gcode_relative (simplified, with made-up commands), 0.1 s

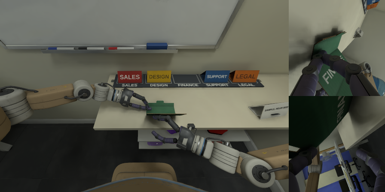R 298 -47 825, 52 83 -21, -38 1 -92, 69, tips 0 -43 146, 0 43 146. L 426 -25 800, -1 -93 -37, 33 -35 87, 0, tips 0 -20 140, 0 -27 158. Base. Head 0 50. Camera 110 0 1242, 64 0 -77, 0 -100 0

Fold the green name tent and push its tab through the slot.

T1 G91 G1 X17.6 Y0.4 Z8.2 A-0.3 B3.8 C-1.1 S69.8
T2 G91 G1 X0.0 Y0.0 Z0.0 A0.0 B0.0 C0.0 S0.3
T2 M100 (thumb) 0.0 3.6 3.4
T2 M100 (index) 0.0 -2.9 0.3
